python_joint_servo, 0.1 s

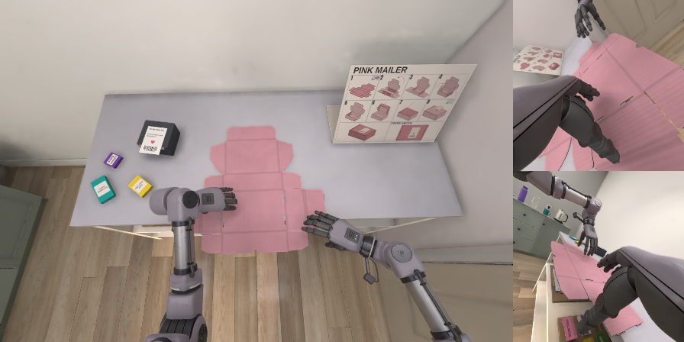R joints -31 35 114 102 -47 -78, 278 -207 833, 18 51 -84, 49 69 53, 96, tips 15 -12 123, 26 105 124, 5 106 126, -16 106 122, -40 102 103. L joints -3 -9 109 27 -94 -85, 389 130 820, 15 2 -99, -8 100 1, 96, tips 15 12 123, 26 -106 124, 5 -107 125, -16 -106 122, -40 -102 103. Torso joints 597. Base. Camera 216 -2 1605, 36 -1 -93, -3 -100 0
right.servo_j([-0.549, 0.614, 1.988, 1.783, -0.826, -1.366])
right.gripper.move(0.096)
right.move_thumb(0.015, -0.012, 0.123)
right.move_index(0.026, 0.105, 0.124)
right.move_middle(0.005, 0.106, 0.126)
right.move_ring(-0.016, 0.106, 0.122)
right.move_little(-0.040, 0.102, 0.103)
left.servo_j([-0.053, -0.155, 1.897, 0.471, -1.646, -1.480])
left.gripper.move(0.096)
left.move_thumb(0.015, 0.012, 0.123)
left.move_index(0.026, -0.106, 0.124)
left.move_middle(0.005, -0.107, 0.125)
left.move_ring(-0.016, -0.106, 0.122)
left.move_little(-0.040, -0.102, 0.103)
torso.move(0.597)
base.move(0.000, 0.000, 0.000)

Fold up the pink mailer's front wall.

right.servo_j([-0.582, 0.560, 1.878, 2.010, -0.971, -1.664])
left.servo_j([-0.041, -0.168, 1.841, 0.475, -1.634, -1.567])
left.move_index(0.026, -0.105, 0.124)
